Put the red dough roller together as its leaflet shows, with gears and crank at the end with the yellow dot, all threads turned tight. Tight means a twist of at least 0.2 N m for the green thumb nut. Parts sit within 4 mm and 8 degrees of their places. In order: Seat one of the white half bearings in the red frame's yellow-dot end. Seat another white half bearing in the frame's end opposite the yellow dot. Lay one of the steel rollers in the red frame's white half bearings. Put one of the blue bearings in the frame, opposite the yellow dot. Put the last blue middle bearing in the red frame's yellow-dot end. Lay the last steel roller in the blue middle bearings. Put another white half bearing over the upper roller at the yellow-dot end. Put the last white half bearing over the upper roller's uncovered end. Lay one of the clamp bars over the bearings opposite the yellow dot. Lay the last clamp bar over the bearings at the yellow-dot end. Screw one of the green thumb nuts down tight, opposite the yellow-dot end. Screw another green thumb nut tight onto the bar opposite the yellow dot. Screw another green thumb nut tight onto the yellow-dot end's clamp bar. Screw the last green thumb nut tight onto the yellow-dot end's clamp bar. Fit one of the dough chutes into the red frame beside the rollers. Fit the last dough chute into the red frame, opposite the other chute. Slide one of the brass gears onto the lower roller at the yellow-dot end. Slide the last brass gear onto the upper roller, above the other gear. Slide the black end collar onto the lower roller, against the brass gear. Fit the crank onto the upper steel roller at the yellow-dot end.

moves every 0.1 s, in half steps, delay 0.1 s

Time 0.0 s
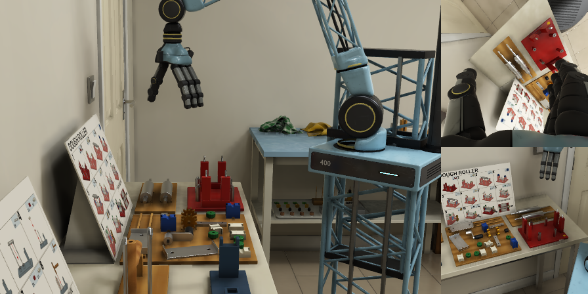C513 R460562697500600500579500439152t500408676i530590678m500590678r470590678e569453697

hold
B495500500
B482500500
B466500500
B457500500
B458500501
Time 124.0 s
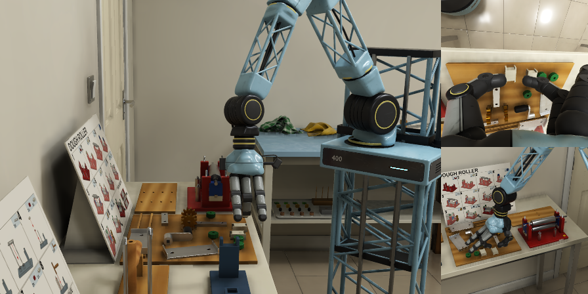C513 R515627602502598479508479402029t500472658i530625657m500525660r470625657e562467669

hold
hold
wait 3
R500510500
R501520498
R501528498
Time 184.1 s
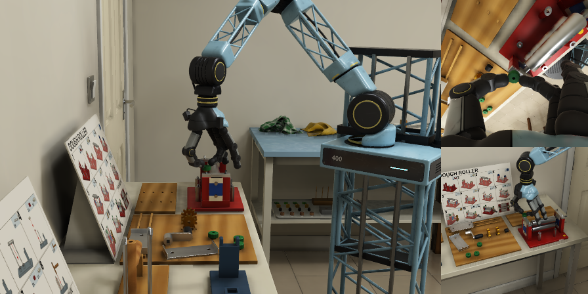C513 R489605650500600500576500565018t500477659i530600675m500518660r470595676e547474730

R500502500
R500502500
R500504500
hold
R500502500t500506496m500492497r500499500
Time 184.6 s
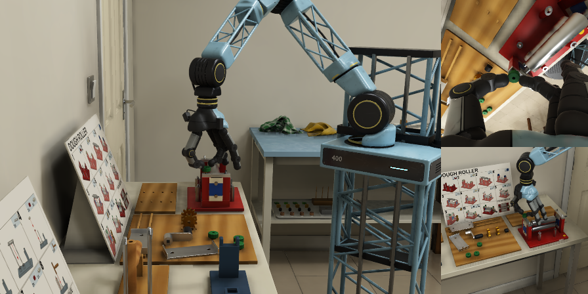C513 R489606650500600500576500565016t500478658i530600675m500518660r470595676e547475730

R500502500t500505498m500491496
R500504500
hold
R500502500
hold
R500498500
hold
R499498502
R502496501
R502498501
R500500500
R498502499
R498504499
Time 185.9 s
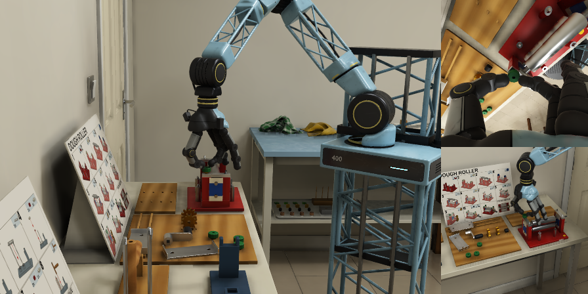C513 R489606650500600500576500565016t500478659i530600675m500517660r470594676e547475730

hold
R500506500
R500504500
R500502497
R500500497
hold
R501502498
R501504498
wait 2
R498500496
R500500497
R498502499
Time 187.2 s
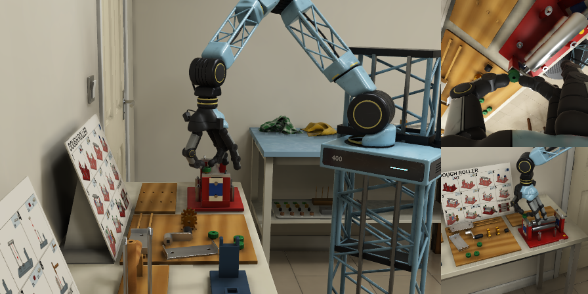C513 R489606650500600500576500565016t500479658i530600675m500518660r470594676e547475729

R500502500
R500504500
hold
R498502499
R496500499
hold
R497498500
R496498502
R499498502
R499500502
R499502502
R500504500
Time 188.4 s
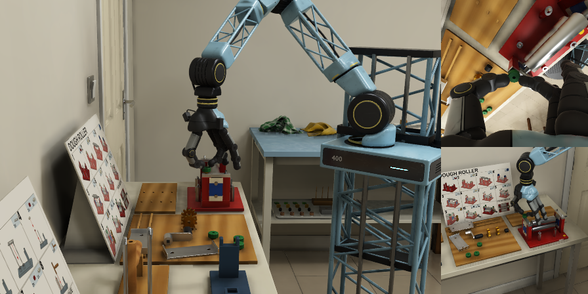C513 R489606650500600500576500565016t500479659i530600675m500518660r470594676e547475730

hold
R502504501
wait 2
R502502501
hold
R502500501
R504498501
R503500502
R506498502
R504496498
R501498498t500506496m500497498
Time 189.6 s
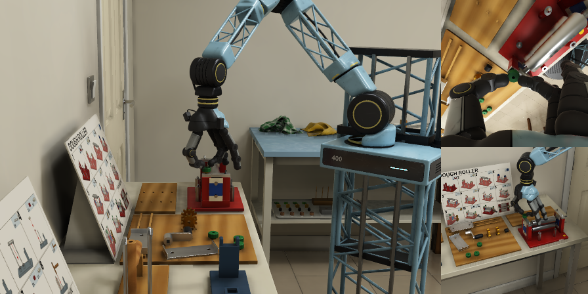C513 R490605651500600499576501565012t500478659i530600675m500513658r470594676e548474730

R501502498t500507497m500497500
R500500500
Rt500503499m500497500
Rt500503500m500497500
Rt500503500m500497500
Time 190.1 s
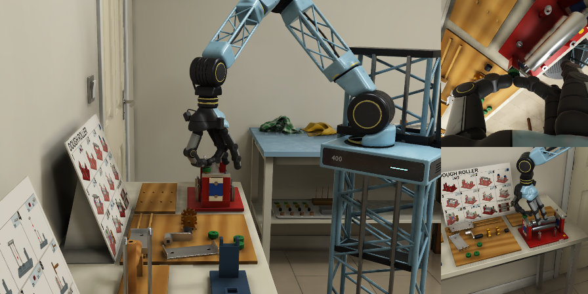C513 R490605650500600500576500565000t500484656i530600675m500507657r470594676e547474729

Rt500504500
Rt500503499i500500499r500502499
Rt500498500i500508495m500504501r500511495
Rt500491501i500520487m500512502r500520489
Rt500488502i500521486m500516502
Rt500490501i500515488r500516489
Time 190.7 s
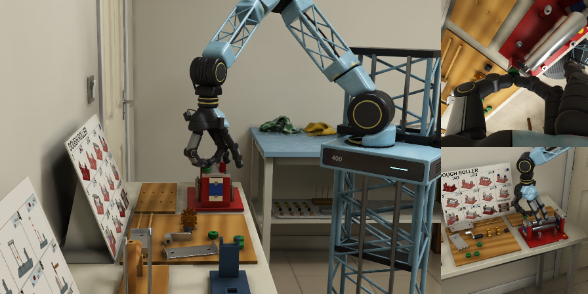C513 R490605650500600500576500565003t500484657i530608670m500511658r470605672e547474729

Ri500509493r500514489
hold
hold
hold
hold
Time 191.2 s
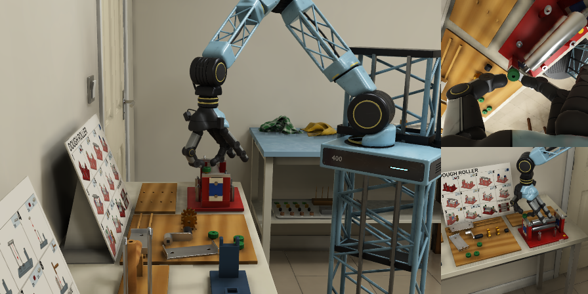C513 R490605650500600500576500565026t500474658i530625657m500523660r470625657e547474729

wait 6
R500502500
R497504500
R497506500
hold
R500502500
hold
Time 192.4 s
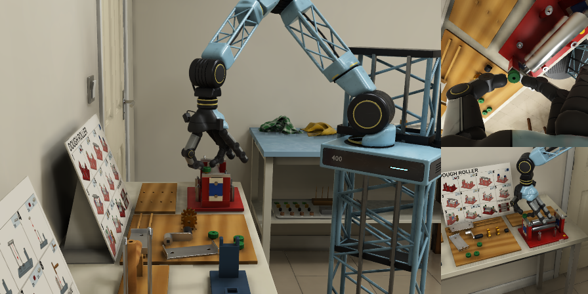C513 R489606650500600500576500565026t500474658i530625657m500523660r470625657e547475729

hold
hold
R500500500500482500500t500505500m500497500e490512515
R500500500500464500500t500506500m500495500e473536542
R499502502500458500500t500506500e461556563
R500500500500460500500m500495500e459560562
